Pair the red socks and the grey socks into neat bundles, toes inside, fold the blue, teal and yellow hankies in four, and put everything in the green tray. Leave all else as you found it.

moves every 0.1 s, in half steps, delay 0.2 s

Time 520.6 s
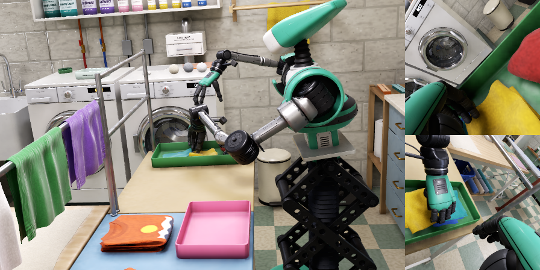C517 R496617772500600500416500446096t515488623i521605625m504607625r487607622l472604602e592591811 L479660729479598501493500400025t515473625i521434625m504433625r488433622l473431609e520628630

L499488493
L500488490499500498500
L499488486496500498500
L496488483494500499500
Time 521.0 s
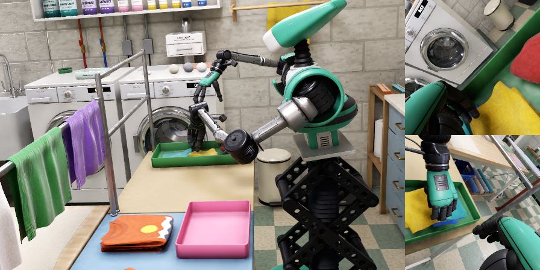C517 R496617772500600500416500446096t515488623i521605625m504607625r487607622l472604602e592591811 L479657727479598501493500400025t515473625i521434625m504433625r488433622l473431609e520627629

L495490478494500499500
L495494478494500499500e493488485
L496496475493500501500
L496498475493500501500
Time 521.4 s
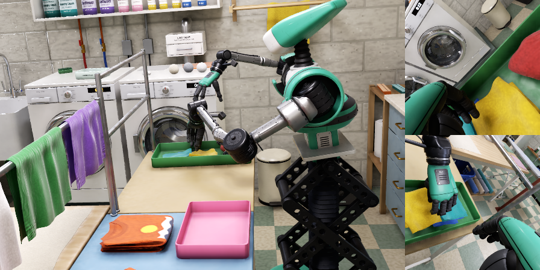C517 R496617772500600500416500446096t515488623i521605625m504607625r487607622l472604602e592591811 L478655722480598497493495400025t515473625i521434625m504433625r488433622l473431609e519625627

L495502478493500498500
L495502478493500498500
L498504478494500499500
L498504478
